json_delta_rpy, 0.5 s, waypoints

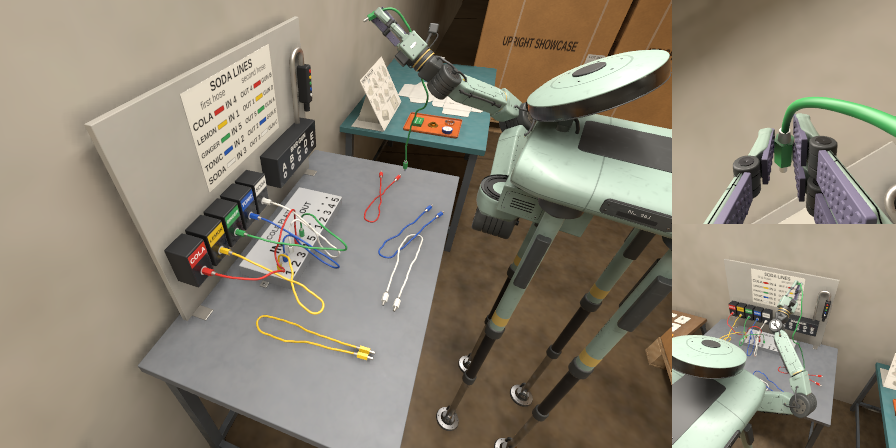R 672 -51 685, 82 4 57, 37 -79 -48, 15. Base. Camera 170 938 915, 41 -62 -66, -84 -55 -1

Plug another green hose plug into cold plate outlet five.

{"arm": {"position": {"x": 0.0, "y": 0.1, "z": 0.1}, "rotation": {"roll": -0.1, "pitch": 0.0, "yaw": 0.0}, "grip": 0.00}, "base": {"forward": 0.0, "left": 0.1, "turn_left": 0.0}}
